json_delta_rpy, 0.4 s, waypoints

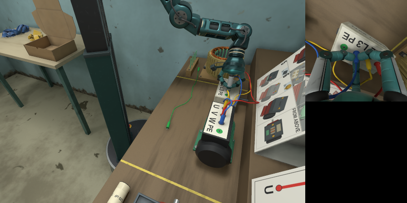R 454 -212 853, 3 -5 -100, 56 83 -2, 8, tips 0 -11 134, 11 7 135, -11 6 135. Base. Camera 14 -813 1355, 9 75 -65, 99 -16 -5

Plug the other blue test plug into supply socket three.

{"arm": {"position": {"x": -1.0, "y": -0.3, "z": 0.9}, "rotation": {"roll": 0.3, "pitch": 0.5, "yaw": 0.0}, "grip": 0.08, "thumb": {"thumb_x": 0.0, "thumb_y": -2.1, "thumb_z": 0.0}, "index": {"index_x": 2.5, "index_y": 1.3, "index_z": -0.4}, "middle": {"middle_x": -2.5, "middle_y": 1.3, "middle_z": -0.4}}}
